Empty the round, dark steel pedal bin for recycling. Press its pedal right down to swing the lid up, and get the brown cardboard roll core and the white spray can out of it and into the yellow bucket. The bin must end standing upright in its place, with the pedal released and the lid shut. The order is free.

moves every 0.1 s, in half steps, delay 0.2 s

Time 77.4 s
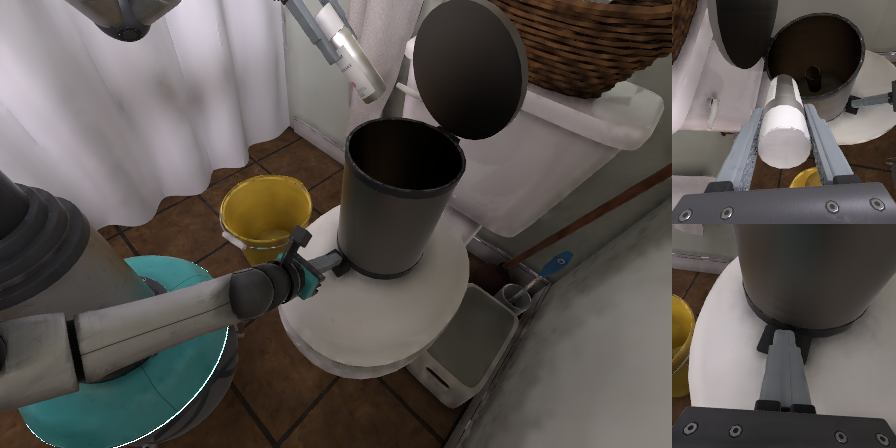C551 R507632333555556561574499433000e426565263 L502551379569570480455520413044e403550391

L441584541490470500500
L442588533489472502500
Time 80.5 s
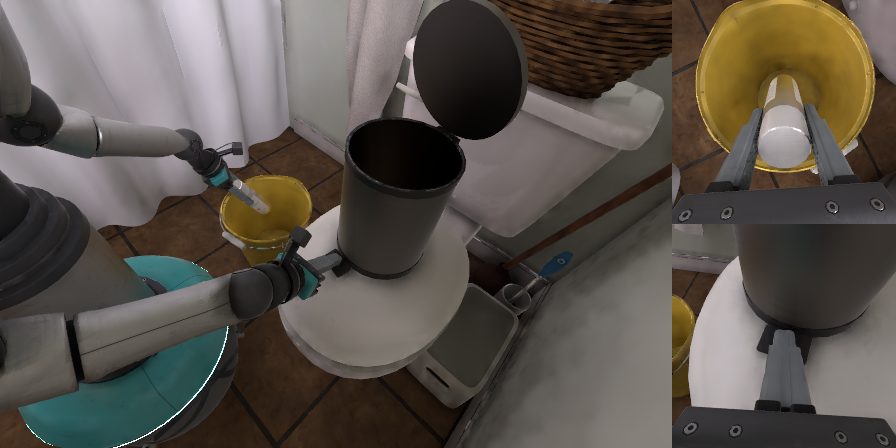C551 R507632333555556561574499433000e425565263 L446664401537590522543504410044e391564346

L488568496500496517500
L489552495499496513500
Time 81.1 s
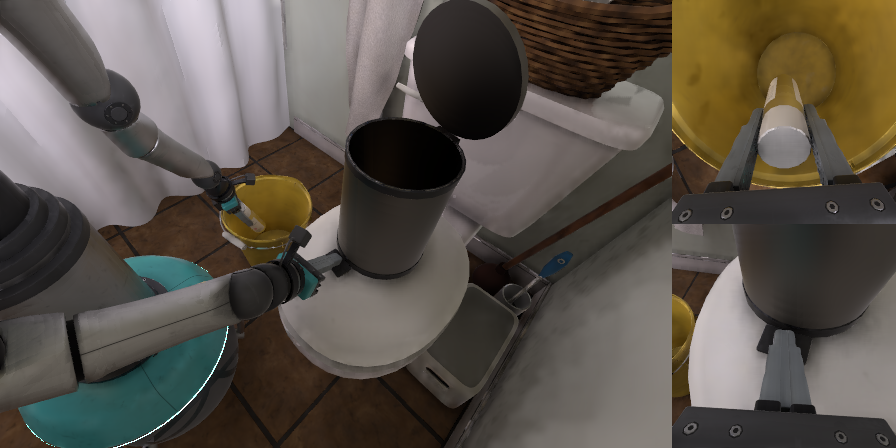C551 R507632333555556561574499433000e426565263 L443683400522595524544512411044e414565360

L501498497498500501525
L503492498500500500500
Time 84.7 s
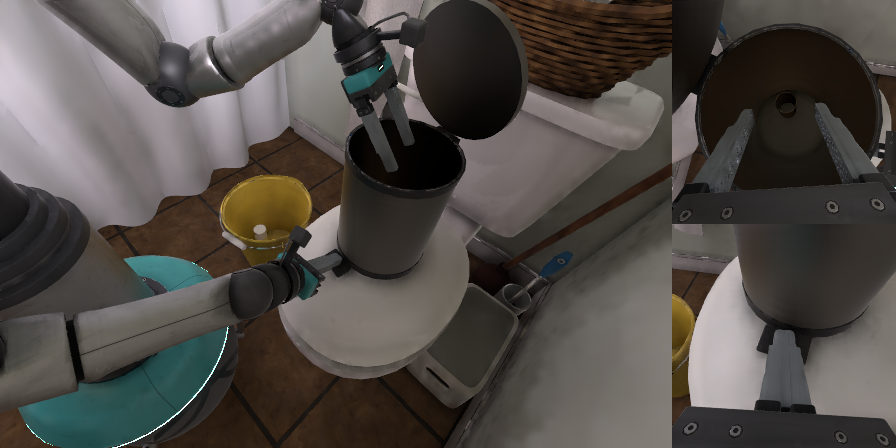C551 R507632333556556561574499433000e425565263 L532579349549583475453501412069e440558366

L537582484505488511500
L527562486503492508500
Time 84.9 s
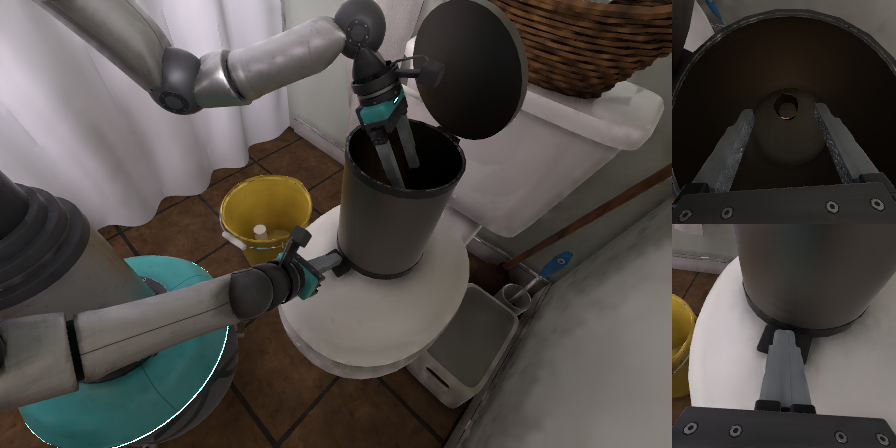C551 R507632333556556561574499433000e426565263 L537590347545587479457500410069e444557361

L515538494502494506500
L505516497501498502500
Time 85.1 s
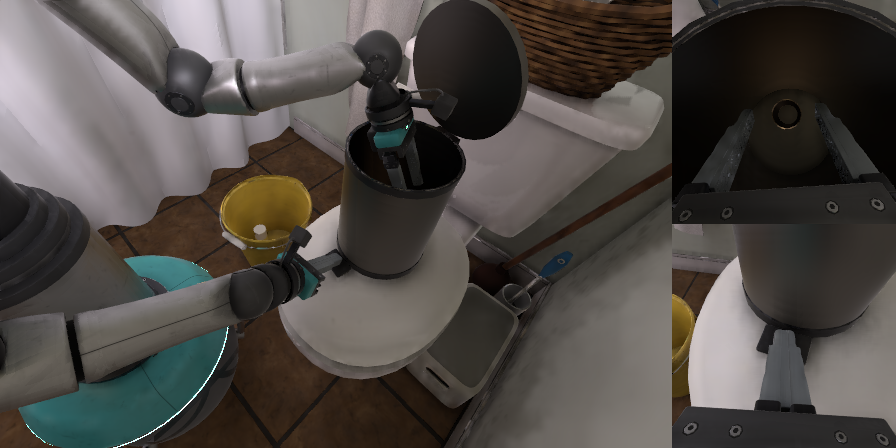C551 R507632333556556561574499433000e426565263 L542599345541589483461500408069e450555356

L500504500
hold
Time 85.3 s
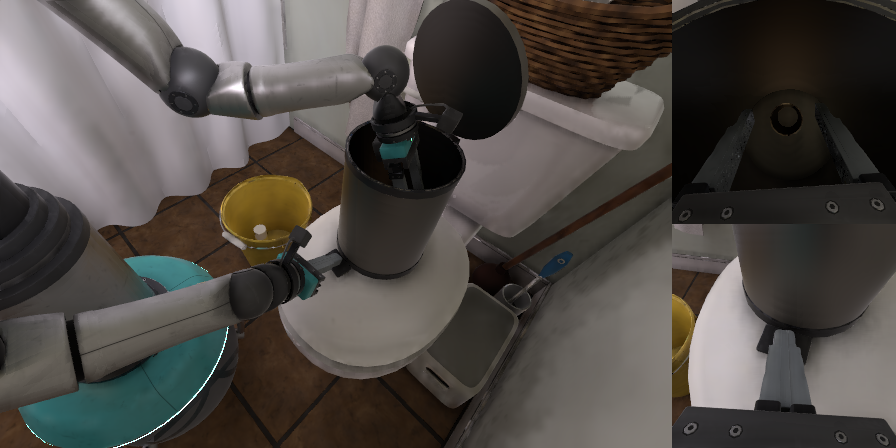C551 R507632333556556561574499433000e426565263 L543601344540590483462500407069e451555355

hold
hold
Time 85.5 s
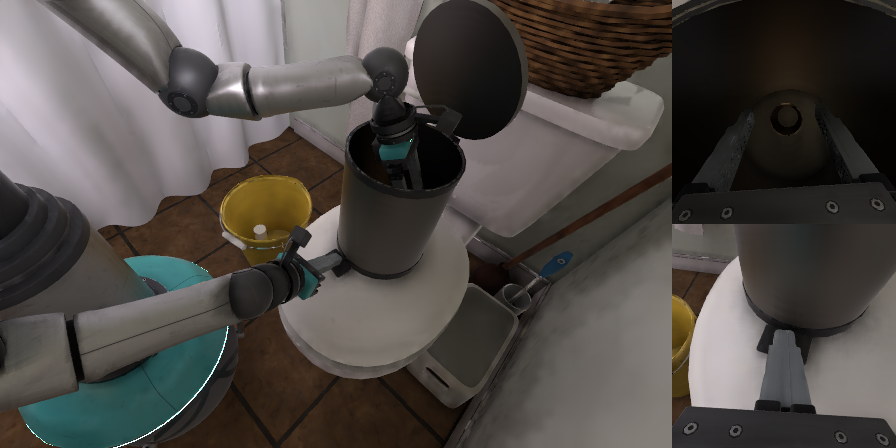C551 R507632333555556561574499433000e426565263 L542601344541590484462500408069e451555355

L502522499
L502544499
L499554498
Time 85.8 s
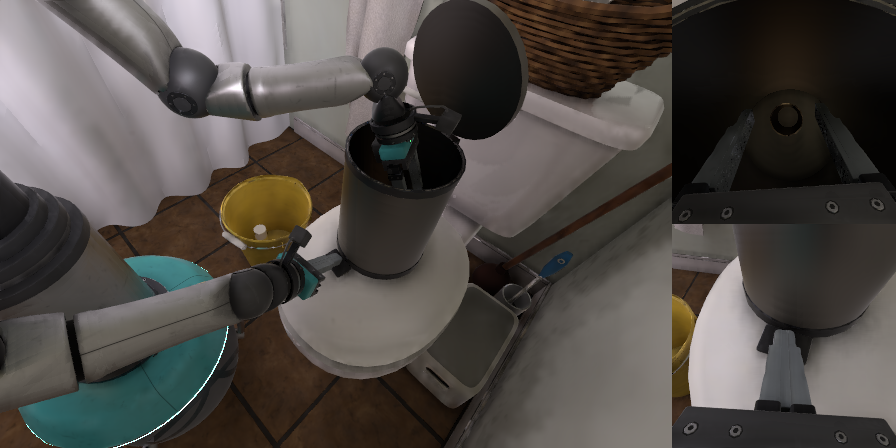C551 R507632333555556561574499433000e426565263 L543602344541590484462500408069e451555355

L499552498
L500548500
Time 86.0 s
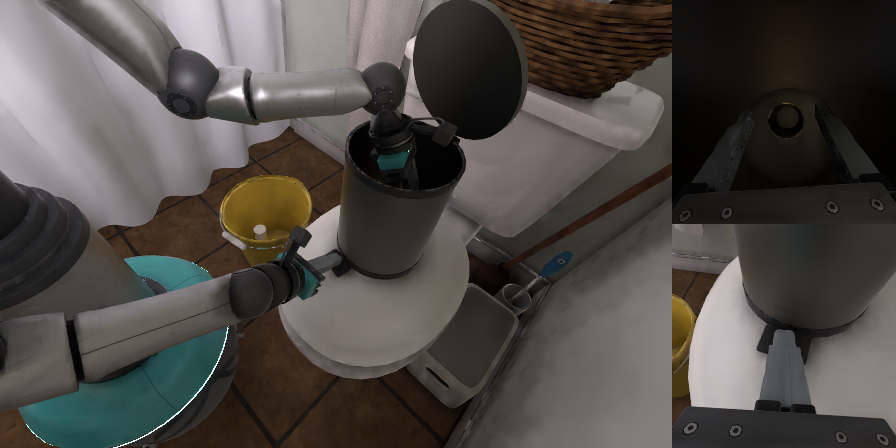C551 R507632333555556561574499433000e426565263 L543608344541590483462500408069e450555354

L502540499
L500522500
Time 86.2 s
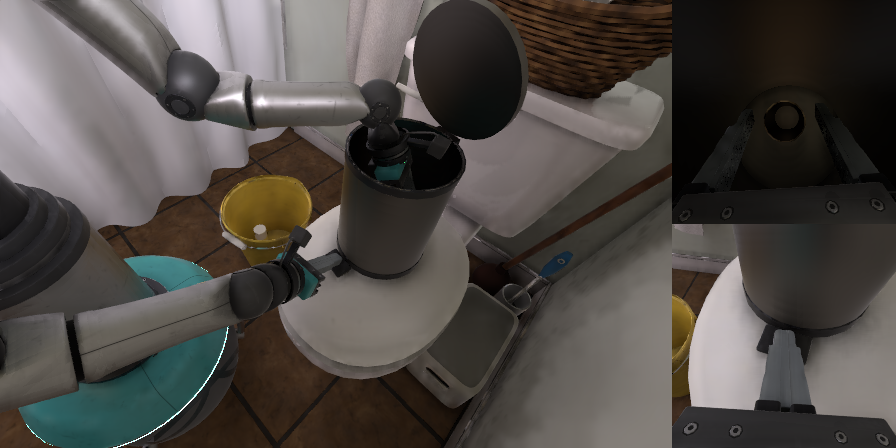C551 R507632333555556561574499433000e426565263 L542614344541590483462500408069e451555353

L500508500
hold
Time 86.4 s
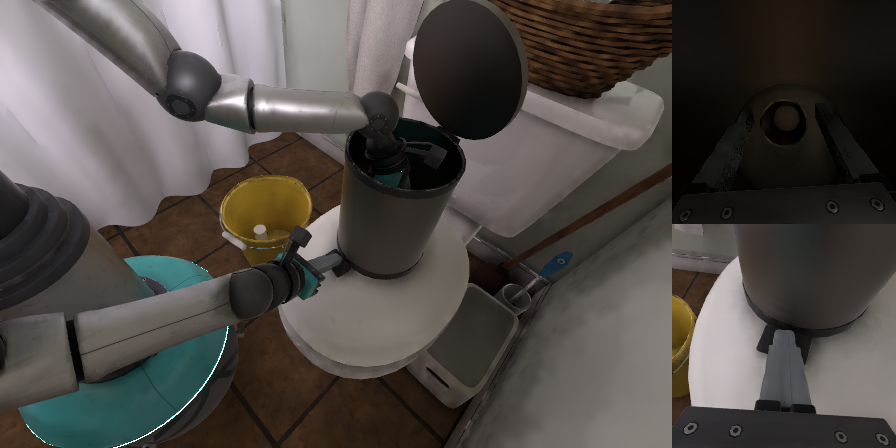C551 R507632333555556561574499433000e426565263 L543616344541590483462500408069e451555353

hold
L500500500500500500472
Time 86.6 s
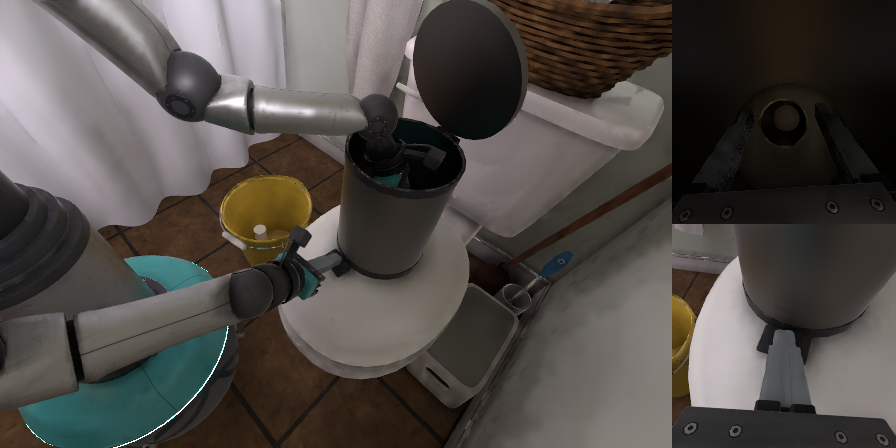C551 R507632333555556561574499433000e426565263 L542617344541590483462500408069e451555353

hold
L500500500
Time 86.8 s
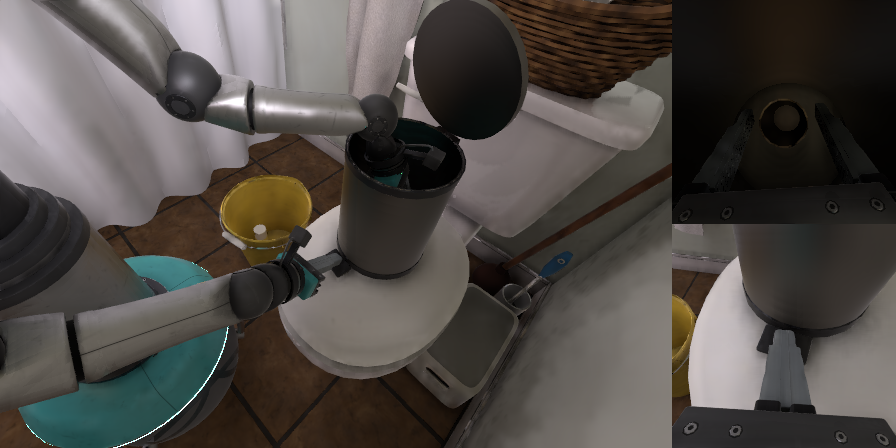C551 R507632333555556561574499433000e426565263 L543617344541590483462500408065e451555353

hold
hold
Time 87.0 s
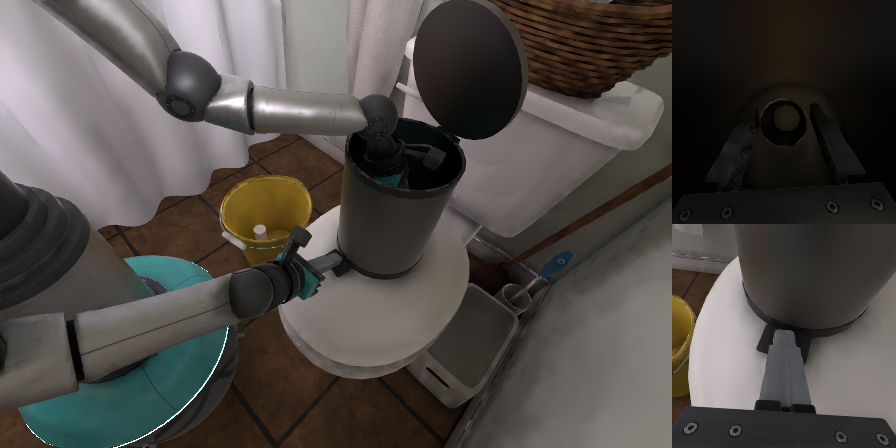C551 R507632333555556561574499433000e426565263 L542617344541590483462500408052e451555353

hold
L501496502
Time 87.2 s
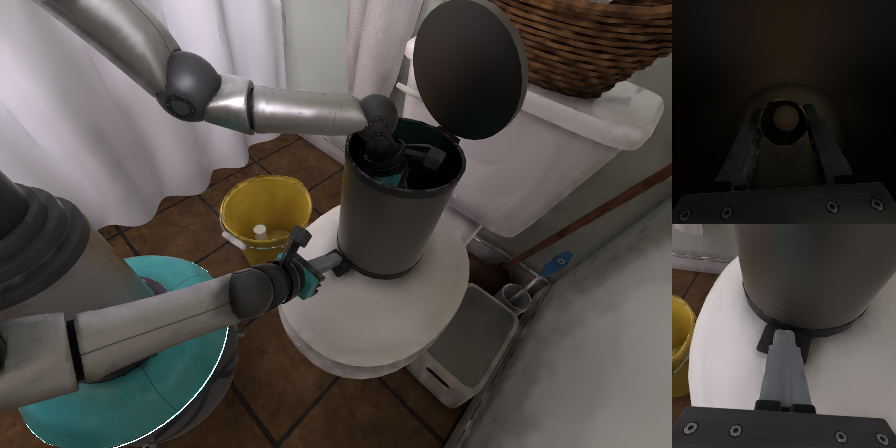C551 R507632333555556561574499433000e426565263 L542617344541590483462500408043e451555353

L501472502
L501444502e496500512
L500424500e497500514
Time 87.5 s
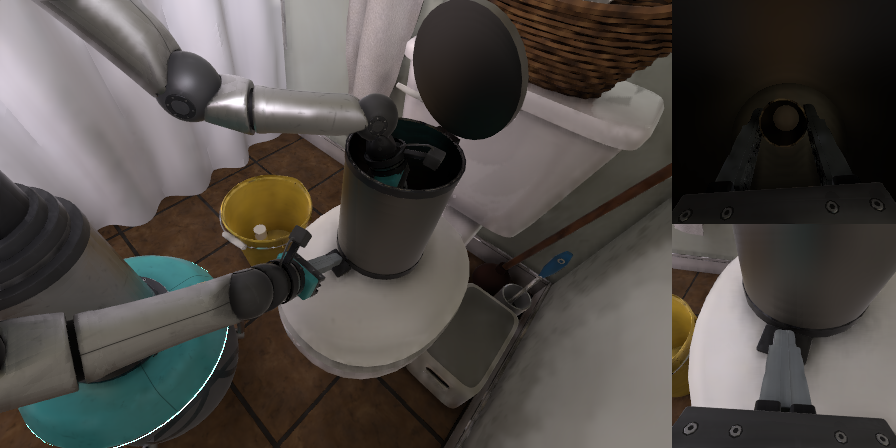C551 R507632333555556561574499433000e426565263 L543616344541590483462500408043e451555353

L498414501499500498500e498502501
L490406510499500491500e484510494
